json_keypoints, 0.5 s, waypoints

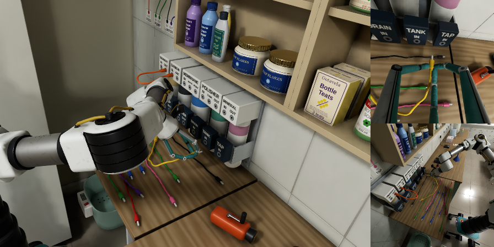R 660 -260 115, 59 -22 -78, -47 -88 -11, 8, tips 0 -14 197, 8 5 197, 1 7 194. Base. Camera 126 -899 780, 51 67 -54, 82 -57 8
{"arm": {"points": [589.6, -233.5, 208.2, 666.9, -247.5, 116.4, 653.8, -272.0, 113.4], "thumb": [0.0, -14.2, 196.9], "index": [8.5, 5.1, 196.7], "middle": [1.5, 6.8, 193.7]}, "base": [0.0, 0.0, 0.000]}

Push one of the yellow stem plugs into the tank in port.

{"arm": {"points": [623.8, -211.5, 203.4, 705.1, -200.8, 112.7, 691.8, -245.0, 107.6], "thumb": [0.0, 11.7, 186.8], "index": [-21.1, -12.0, 180.9], "middle": [20.0, -12.2, 182.3]}}
